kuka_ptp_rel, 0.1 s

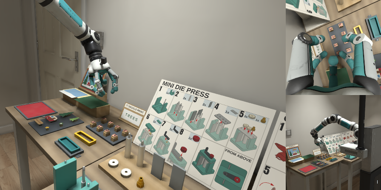R joints -6 60 64 -35 62 -79, 748 -54 178, 3 -51 -86, -24 83 -50, 48, tips 0 -49 146, 47 -15 147, 15 21 147, 12 -17 93, -26 -9 147. Torso joints 788. Base. Camera 249 -661 425, 74 60 -30, 65 -75 11

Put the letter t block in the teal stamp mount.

PTP_REL {A1 -0.05, A2 2.49, A3 -2.95, A4 -0.09, A5 1.09, A6 -6.21}
GRIP(47.6)
